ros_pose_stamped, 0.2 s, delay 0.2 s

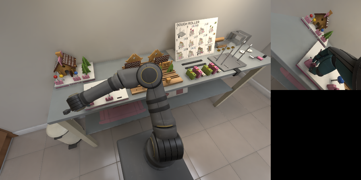R 425 299 906, 5 -4 -100, 100 2 5, 17, tips 12 25 104, 18 54 106, 4 54 105. Base. Head -18 52. Camera 11 136 1472, 59 -19 -79, -31 -95 0
pose: {position: {x: 0.4247, y: 0.2991, z: 0.9061}, orientation: {x: 0.701, y: 0.712, z: 0.005, w: 0.031}}
gripper: {position: 0.0170}
thumb: {thumb_x: 0.0125, thumb_y: 0.0245, thumb_z: 0.1043}
index: {index_x: 0.0180, index_y: 0.0540, index_z: 0.1056}
middle: {middle_x: 0.0036, middle_y: 0.0543, middle_z: 0.1052}
base: {forward: 0.0000, left: 0.0000, turn_left: 0.000}
head: {pan: -0.314, tilt: 0.907}

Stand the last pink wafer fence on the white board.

pose: {position: {x: 0.4323, y: 0.2531, z: 0.9594}, orientation: {x: 0.701, y: 0.713, z: 0.004, w: 0.027}}
gripper: {position: 0.0171}
thumb: {thumb_x: 0.0126, thumb_y: 0.0239, thumb_z: 0.1044}
index: {index_x: 0.0180, index_y: 0.0545, index_z: 0.1056}
middle: {middle_x: 0.0037, middle_y: 0.0536, middle_z: 0.1052}
base: {forward: 0.0001, left: 0.0001, turn_left: 0.000}
